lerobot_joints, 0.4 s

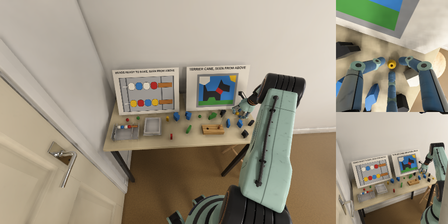R joints 58 63 65 28 41 49, 373 -554 780, 26 -3 -97, -58 -81 -13, 35, tips 0 -26 146, 22 13 146, -22 12 146. Torso joints 272. Base. Camera 41 173 1519, 58 -31 -75, -47 -88 0
{"j1.pos": 57.7, "j2.pos": 62.9, "j3.pos": 65.1, "j4.pos": 28.3, "j5.pos": 41.1, "j6.pos": 49.1, "grip.pos": 25, "thumb_x.pos": 0.0, "thumb_y.pos": -26.1, "thumb_z.pos": 146.4, "index_x.pos": 22.3, "index_y.pos": 12.6, "index_z.pos": 146.2, "middle_x.pos": -22.2, "middle_y.pos": 12.3, "middle_z.pos": 145.9, "t1.pos": 272.4, "forward.pos": 0.0, "left.pos": 0.0, "turn_left.pos": 0.0}

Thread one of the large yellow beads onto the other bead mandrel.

{"j1.pos": 57.6, "j2.pos": 63.4, "j3.pos": 64.8, "j4.pos": 28.3, "j5.pos": 41.0, "j6.pos": 49.0, "grip.pos": 19, "thumb_x.pos": 0.0, "thumb_y.pos": -21.1, "thumb_z.pos": 146.5, "index_x.pos": 18.5, "index_y.pos": 11.0, "index_z.pos": 146.5, "middle_x.pos": -18.1, "middle_y.pos": 10.4, "middle_z.pos": 146.3, "t1.pos": 272.3, "forward.pos": -0.2, "left.pos": -0.1, "turn_left.pos": 0.0}
